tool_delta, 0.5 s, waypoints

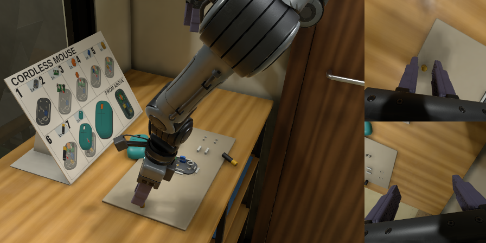R 48 360 1237, -8 99 -11, -18 9 98, 94. L -67 601 674, -33 95 3, 10 0 100, 27. Base. Camera 646, 3 51 86, 100 -5 0

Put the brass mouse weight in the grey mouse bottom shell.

R500500500 L496501512500500500500 B500500500
